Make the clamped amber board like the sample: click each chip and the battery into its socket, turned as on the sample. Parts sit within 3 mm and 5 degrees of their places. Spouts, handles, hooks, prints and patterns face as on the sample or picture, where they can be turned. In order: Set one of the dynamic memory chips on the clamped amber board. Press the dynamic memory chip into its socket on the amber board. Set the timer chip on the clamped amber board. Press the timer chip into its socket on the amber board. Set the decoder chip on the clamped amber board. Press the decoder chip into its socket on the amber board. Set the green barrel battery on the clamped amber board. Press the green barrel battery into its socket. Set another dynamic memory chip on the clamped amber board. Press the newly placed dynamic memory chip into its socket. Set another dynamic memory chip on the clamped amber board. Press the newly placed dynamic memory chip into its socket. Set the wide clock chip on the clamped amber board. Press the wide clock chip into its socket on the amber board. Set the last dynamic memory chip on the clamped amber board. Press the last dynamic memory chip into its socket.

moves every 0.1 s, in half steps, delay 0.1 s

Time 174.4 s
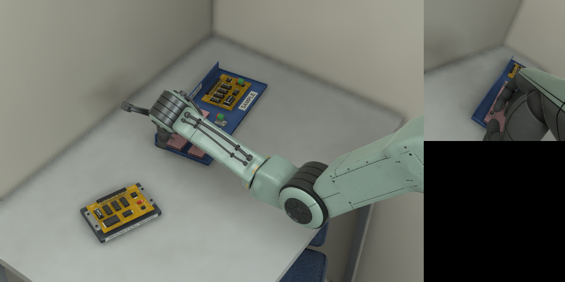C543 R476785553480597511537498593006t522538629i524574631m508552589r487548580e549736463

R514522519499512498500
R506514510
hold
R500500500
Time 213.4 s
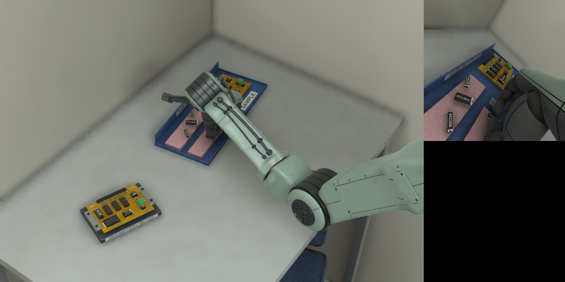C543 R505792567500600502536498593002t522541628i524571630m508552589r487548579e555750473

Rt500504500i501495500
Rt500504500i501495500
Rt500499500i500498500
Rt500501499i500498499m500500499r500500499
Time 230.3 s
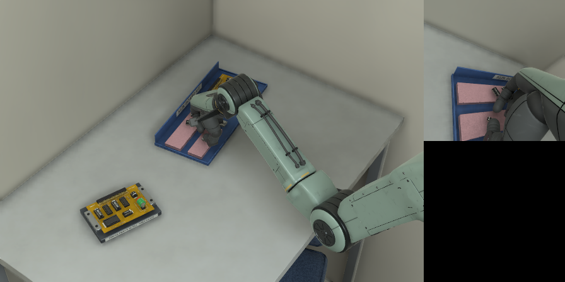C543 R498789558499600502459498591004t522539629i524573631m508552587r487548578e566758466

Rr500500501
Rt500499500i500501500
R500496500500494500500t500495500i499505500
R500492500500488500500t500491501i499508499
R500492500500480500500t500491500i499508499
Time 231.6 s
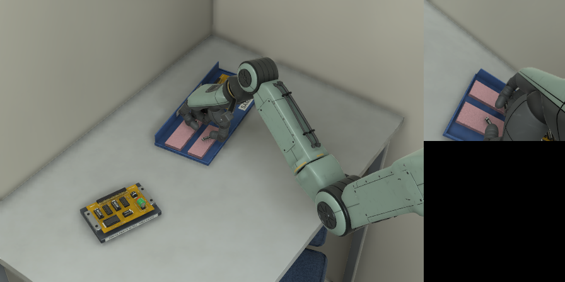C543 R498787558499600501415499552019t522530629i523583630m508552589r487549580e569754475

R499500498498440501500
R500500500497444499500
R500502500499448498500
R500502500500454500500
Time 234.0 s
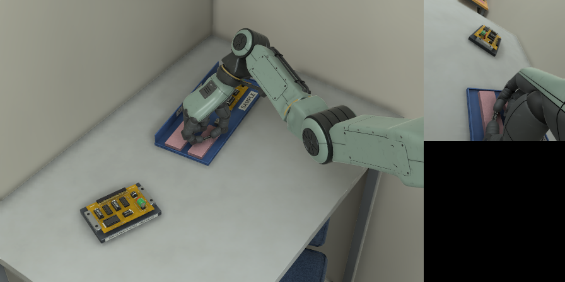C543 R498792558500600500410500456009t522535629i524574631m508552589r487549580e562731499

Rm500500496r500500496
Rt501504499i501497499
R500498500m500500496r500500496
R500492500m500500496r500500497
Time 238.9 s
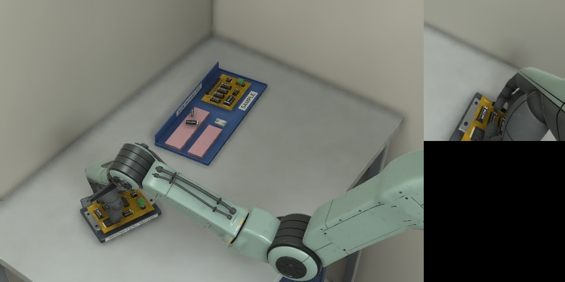C543 R445788499500600499447500585015t522532629i523579631m508553584r487549575e543753447

R500496500m500500504r500500503
Rr500500502
hold
Rt500502500i500498500r500500501
R500500500501500502500t500505500i500494500
R503500501
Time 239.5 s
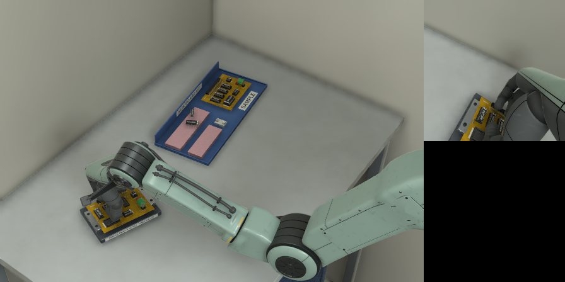C543 R445787499500600499447500585014t522533629i523579631m508553589r487548579e543753447

R503502501503500501500i501494500
R503502501503500501500i501494499
Rt500501500i501494500
R501502502501500502500t500502500i501495500
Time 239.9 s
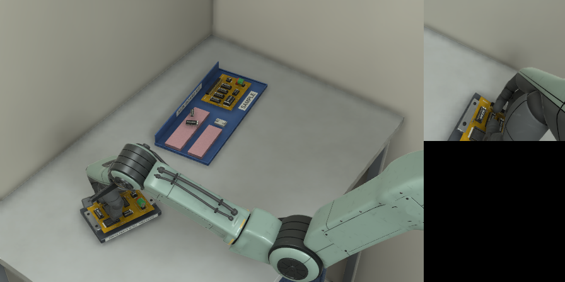C543 R446787499499600501447499585005t522538629i524572631m508553589r487548580e544754446

R501502502504500502500t500503499i500495500
Rt500504500i500495500
R502500499t500505500i500495500
R500504500t500505500
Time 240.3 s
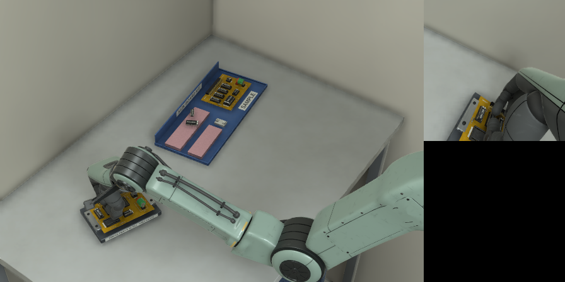C543 R446788499498600503447497585000t522541629i525565631m508553589r487548580e545754446

R500514500t500505500
R500520500t500505500
R502528499t500504500
R500534500t500504500
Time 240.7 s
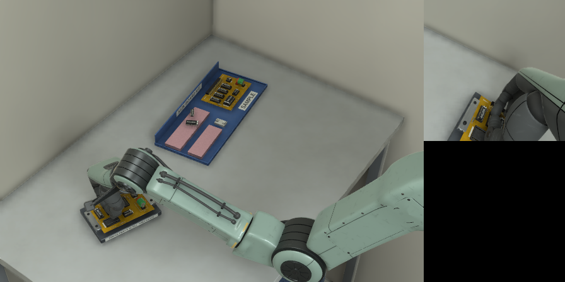C543 R446789499497600503447496585000t522546629i525562630m508553589r487548580e545754446

R500536500
hold
Rt500499500
Rt500501499i500498499m500500498r500500498
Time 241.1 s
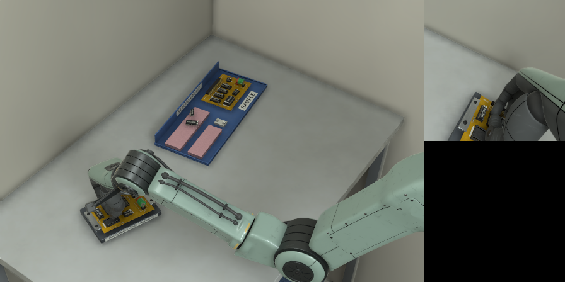C543 R446789499496600503447495585000t522547628i525563630m508553589r487548580e545755445

R500530500t500501500i500499500m500500497r500500497
R502510499t500495508i498506508r500500498
R502488499t498481517i495524518m499500501r500500501
R506476506500498500500t497468520i494538520r500500503
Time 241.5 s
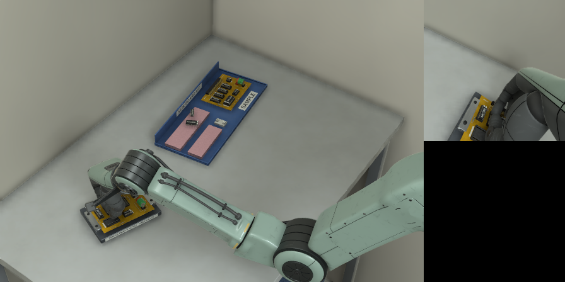C543 R446789499497600503447496585000t522547628i525562630m508553587r487549577e545755446

R511474514502494503500t498467515i495538515m500500503
R522476529504490507500t500473508i498523505m500500502
R528474542507486512500i500508500
R536476551509480515500t499497501i500501500
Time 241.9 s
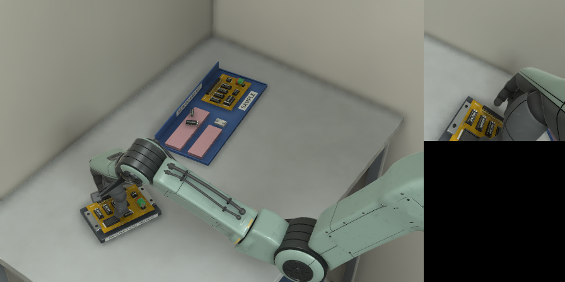C543 R448783502494600504444493582046t520513648i519602650m508553589r487548580e547756447

R541478559512478516500t499502500i500498500
R544482564515478517500
R545488566517476513500t497502499i500499500
R547492570518476510500
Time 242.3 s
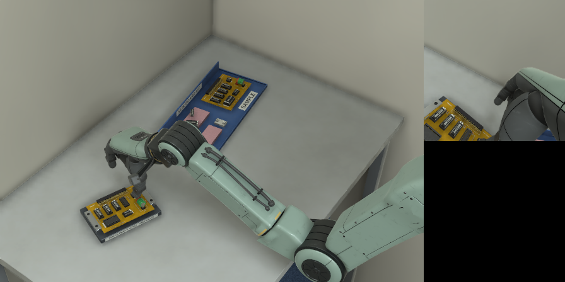C543 R456777515481598511433479571049t521509649i519602650m508553590r487549580e559760449

R548492574519476507500
R549494576520476502500
R550496575518474496500
R549498576512474488500
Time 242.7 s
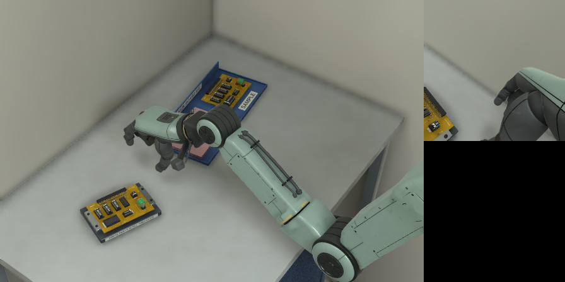C543 R466776531474594521423467554048t519510648i519602650m508553590r487549580e567763454

R549500576508476483500
R547500572504478479500
R544502567497478476500
R538504561493480476500
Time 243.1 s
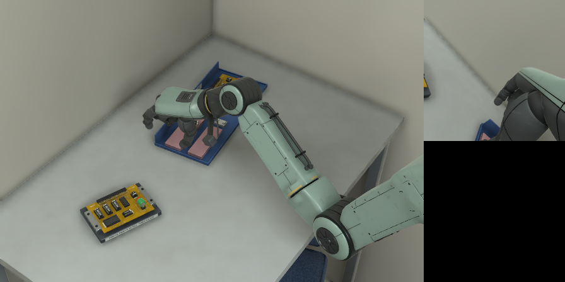C543 R477776548480595523411473536048t519510648i519602650m508553590r487549580e567759465

R536506558490482476500
R532508553487482475500
R530508549486484478500
R527508544486486481500
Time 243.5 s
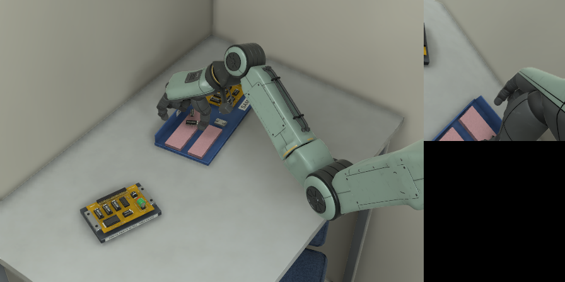C543 R486777560495599513403492523048t519510648i519602650m508553590r487549580e563748481

R524510539487486482500
R522510531488488484500
R517512525488490488500
R513516520493494493500
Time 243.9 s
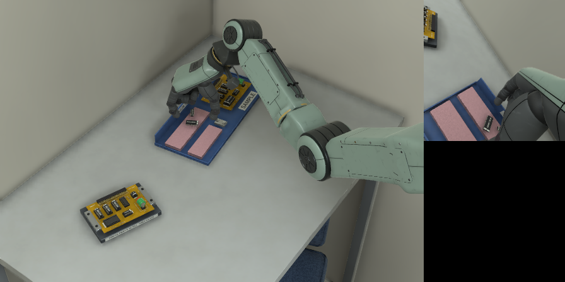C543 R492780568508600503401508512048t519510648i519602650m508553590r487549580e559735494

R508516514495496496500
R503510505
hold
hold
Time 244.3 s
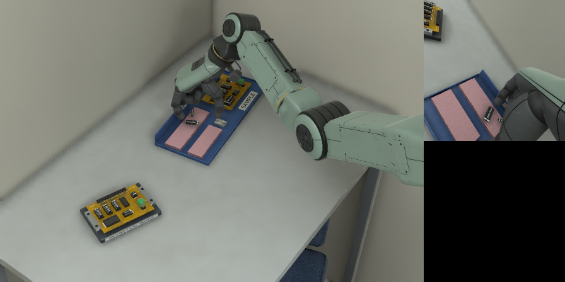C543 R494783572512599499401512508048t519510648i519602650m508553590r487549580e558729499

hold
R502510499
R503518498
R502516499
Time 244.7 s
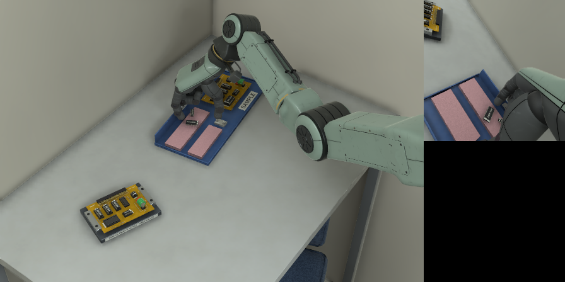C543 R494783571512599499401512508048t519510648i519602650m508553590r487549580e558729499

R500510500
R504504500
R511502498
R513500499
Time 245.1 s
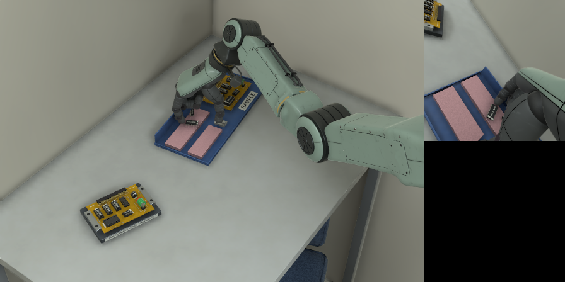C543 R495786571512599499401512508048t519510648i519602650m508553590r487549580e559730499

R514500501
R513500499499500498500
R511500498
R504498500
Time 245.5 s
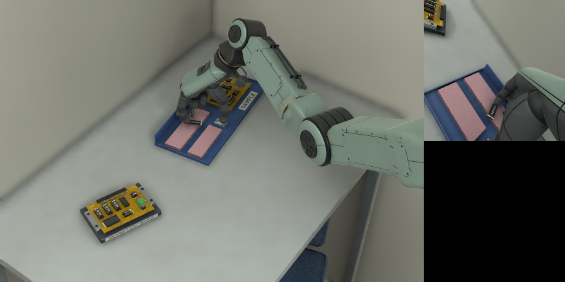C543 R498786571512599499401512508048t519510648i519603650m508553590r487549580e561732498

R502494499
R500488500
R500486500
R500490500
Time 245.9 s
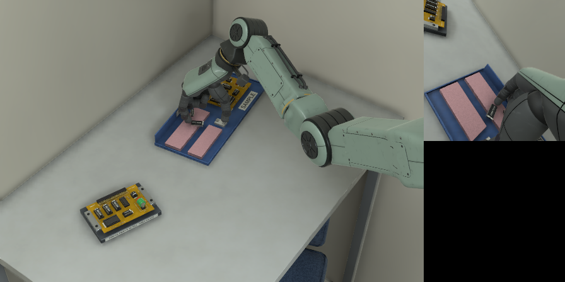C543 R498785571512599499401512508048t519510648i519602650m508553590r487549580e561732498

R500496500
hold
hold
R496502500499500503500i500499500
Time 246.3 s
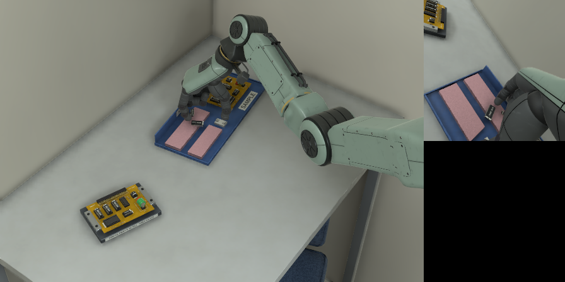C543 R498783571512599499401512508048t519510648i519602650m508553590r487549580e561732498

R491502501497502507500t500504494i500496494
R491504501494502506500t501509486i501492488
R491504501494502506500t502511481i502491483
R489502502495502508500t502509486i502491486
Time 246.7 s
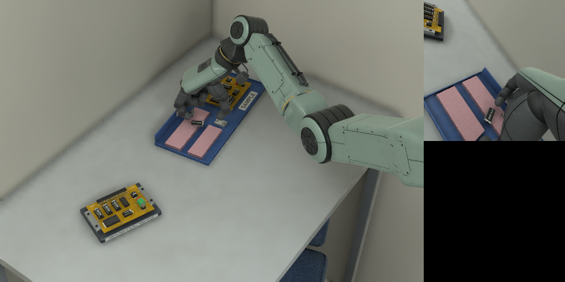C543 R496784571509600496401509509037t520518640i520595642m508553590r487549580e561731499

R489502502495502508500t502508493i502491492
R491502501495502508500t501504498i500501502
R491504501497502507500t500507498i500499499m500500497r500500497
R491506501495502508500t500499500i501497499m500499500r499500500
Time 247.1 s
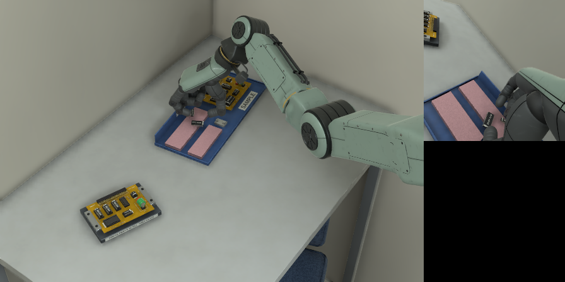C543 R494785571503600492401504510025t522526629i522588633m508553590r487549580e561729501

R491506501494500506500t500499500i501498497m500500501
R494508501498500504500t500501500i500498499r500500501
R498512501t500500499i500499500
R502516499t500502499i500496499m500500497r501500498
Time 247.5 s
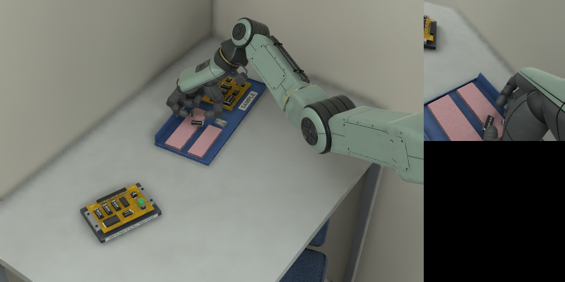C543 R492786571500599489401501510022t522528629i522586630m508553590r486549580e561727502

R500514500t500501500i500498500m500500499r500500501
R500508500r500500499
Rt500500501r500500501
Ri500499500m500500501
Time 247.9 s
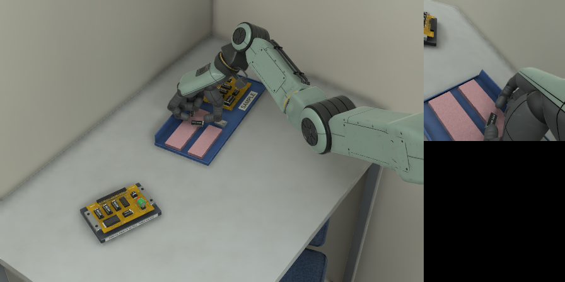C543 R492789571499599489401501510020t522529628i523583630m508553589r487549579e561727502

Rt500501500i500499500
R500502500t500501500i500499500
R500508500i500501500
R500514500i500501500
R502512499
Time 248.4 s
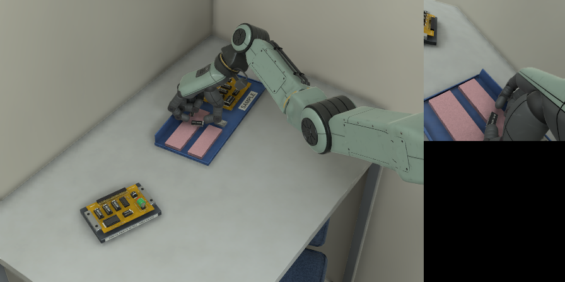C543 R492790571499599489401501510019t522530629i523583630m508553589r487548580e561727502

R502508499
hold
hold
hold
Rt500503500i500497500
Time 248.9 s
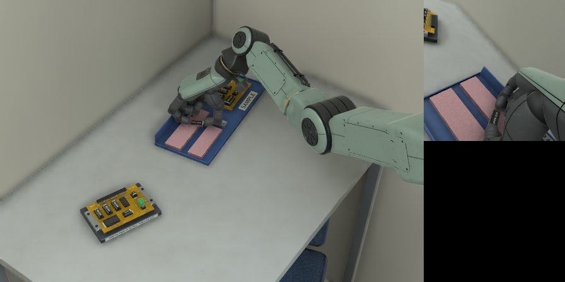C543 R493792571499599490401501510019t522530629i523583630m508553589r487548580e561727502

R500502500t500505500i500495500
hold
Ri501495500
Ri501495500
Rt500497500i500499500
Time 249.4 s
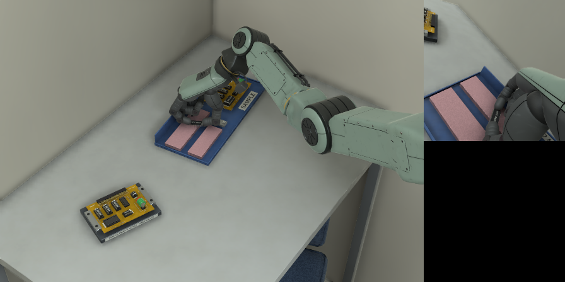C543 R493792571499599490401501510013t522534629i523579631m508553589r487548580e561727502

Rt500500499i500498499m500500498r500500498
Rm500500496r500500496
Rt500503499i500497499
Rm500500496r500500496
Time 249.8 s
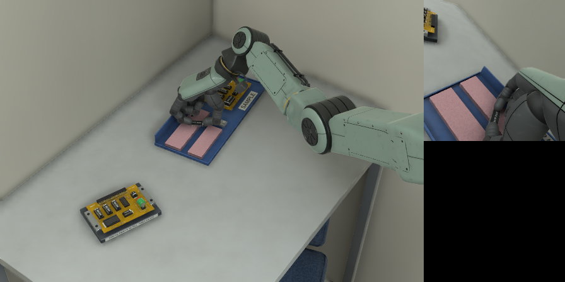C543 R493792571499599490401501510013t522533629i523577630m508553588r487549578e561727502

R500498500i501496499m500500496r500500497
R500492500m500500496r500500497
R499484498500502500500m500500497r500501497
R497476495501506502500
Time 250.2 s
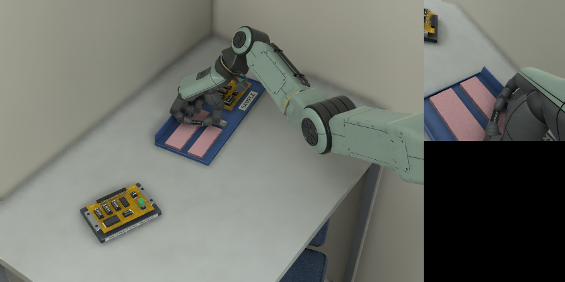C543 R493791571499599489401501510013t522533629i524577631m508553582r487549573e561727502

R493474488505510504500
R490478480506516506500
R487482475509522506500
R483484468511526510500
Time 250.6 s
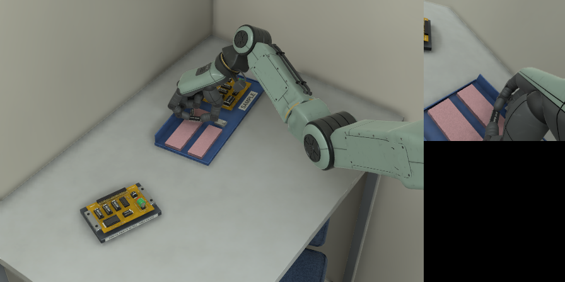C543 R491786569496600493402497518013t522533629i524577631m508553581r487550571e563735496

R481486462510530513500
R480488456509538515500
R475488447507544519500
R470490443505548520500
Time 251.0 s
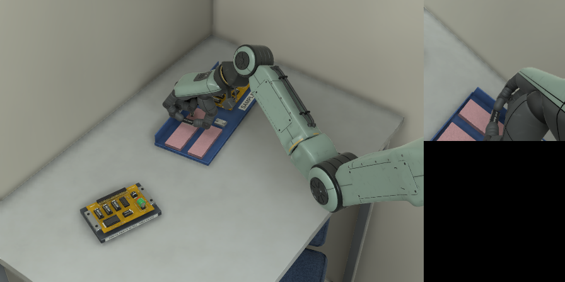C543 R487782562486599502410487541013t522533629i524577631m508553581r487550571e566750480

R469492442503550520500
R469494442500548519500
R471496445497546518500
R472496447493544516500
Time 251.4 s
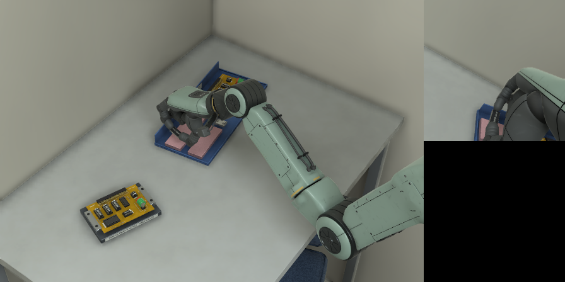C543 R480780549474596512433474570013t522533629i524577631m508553581r487550571e569761462

R472498447489542513500
R470498448488544512500
R469500446486546511500
R467500443484548508500
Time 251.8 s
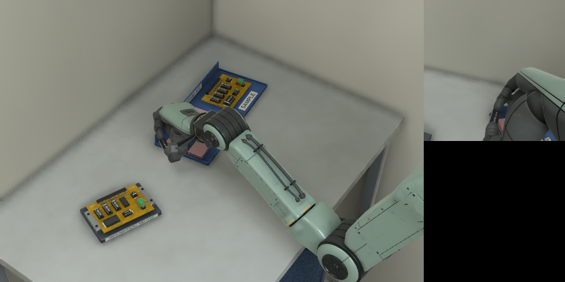C543 R474779538469594515463473589013t522533629i524577631m508553581r487550571e568764451

R468500440483550506500
R463500436480554505500
R460504431478558502500
R459504429477560497500
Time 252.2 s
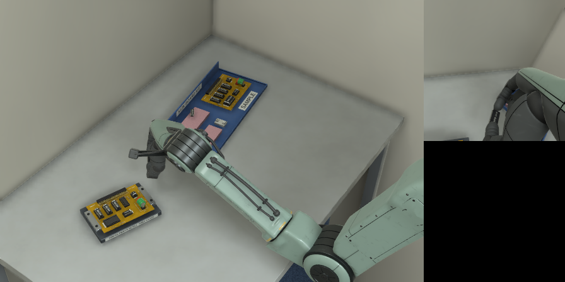C543 R467779525468594515501485599013t522533629i524577631m508553581r487550571e559761447

R460504431478560495500
R462504434480556494500
R467506438481552493500
R471508445483548492500
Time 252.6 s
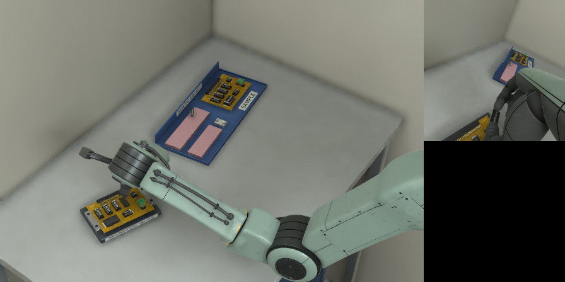C543 R458780509476596514544499590013t522533629i524577631m508553581r487550571e541751446

R472508451487542489500
R474508457489538490500
R477508462490534492500
R482510467491528494500
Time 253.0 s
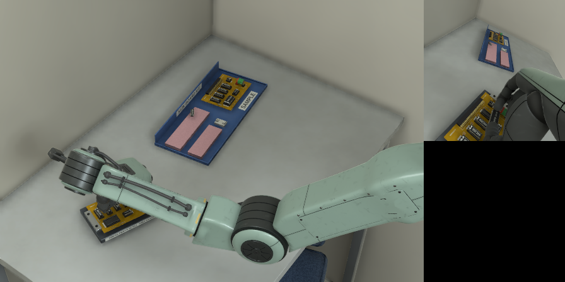C543 R452782498486598511571502570013t522533629i524577631m508553581r487550571e524737445

R486510473494522494500
R487512480494518494500
R491516485495514496500
R495512491498508497500
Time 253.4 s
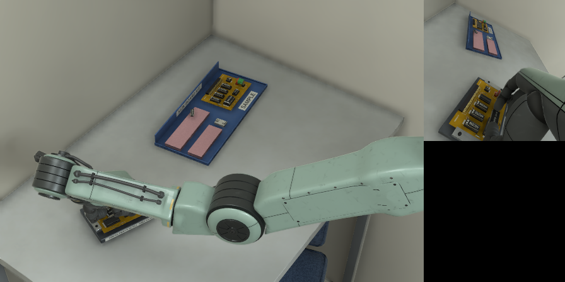C543 R449785492492599509583501555013t522533629i524577631m508553581r487550571e514724446

R498506497
hold
hold
hold
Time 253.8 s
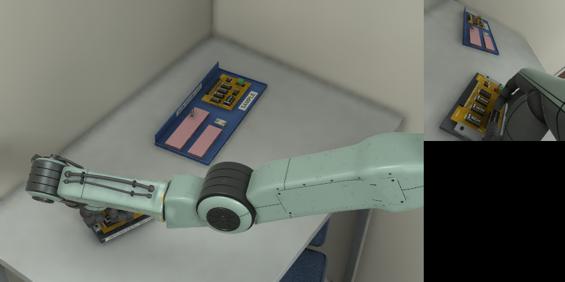C543 R449787491494599509585500552013t522533629i524577631m508553581r487550571e511719446

R502504499498500501500
R502508499
R502510499
R500506500
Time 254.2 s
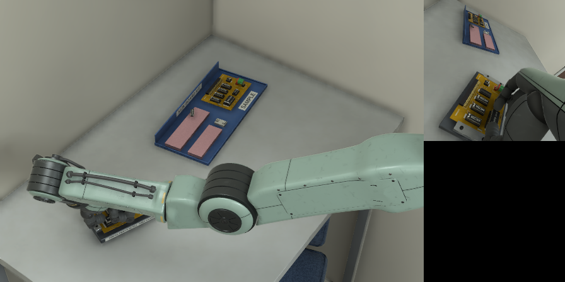C543 R449788491494599508585501552013t522533629i524577631m508553581r487550571e511720446

R500506500
hold
R500504500
hold
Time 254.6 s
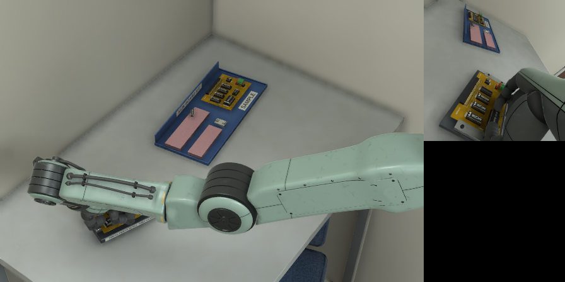C543 R449789491494599508585501552013t522533629i524577631m508553581r487550571e511720447

hold
R500502500t501502499i500498499m500500499
R500500500t500501500i500499500
Rt500499500i500501500m500500501
